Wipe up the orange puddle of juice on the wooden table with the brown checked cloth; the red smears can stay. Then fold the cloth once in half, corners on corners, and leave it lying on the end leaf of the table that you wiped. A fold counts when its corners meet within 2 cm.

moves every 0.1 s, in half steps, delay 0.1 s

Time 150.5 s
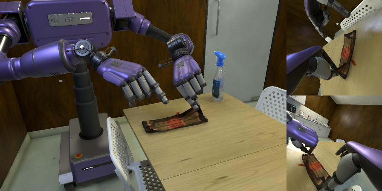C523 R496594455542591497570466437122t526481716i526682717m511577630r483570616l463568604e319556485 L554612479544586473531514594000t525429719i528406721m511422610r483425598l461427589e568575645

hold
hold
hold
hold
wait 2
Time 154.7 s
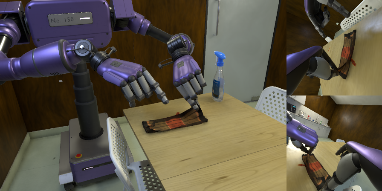C523 R496594455542591498570466437122t526481716i526682717m511577630r483570616l463568604e319556485 L554612479544586473531514594000t525429719i528406721m511422610r483425598l461427589e568575645

R509526502515498510500t500513502i500483502
R509524502515498510500t500513501i500488500
R506522500513498511500i500489500
R506522500513498509500i500489500
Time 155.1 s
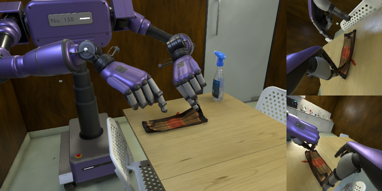C523 R497601456533594509574480436096t527497720i527661720m511577630r483570616l463568604e325553486 L554612479544586473531514594000t525429719i528406721m511422610r483425598l461427589e568575645

R506524500513500509500t500505498i500488500e541490512
R506524500511500509500t500511500i500489500
R507522502511500509500t500512500i500489500
R507524502511500509500t500512500i500488500
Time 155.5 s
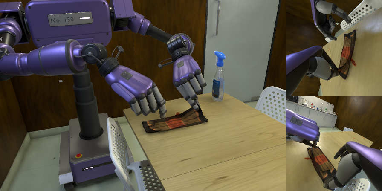C523 R499607456525595520576493436080t527505718i527646720m511577630r483570616l463568604e332549487 L554612479544586473531514594000t525429719i528406721m511422610r483425598l461427589e568575646

R506526500513500509500t500511500i500488500e552484517
R506524500511500509500t500511500i500488500e552476517
R504510499504502505500t500511500i500488500e537484513
Rt500511500i500488500e519496509
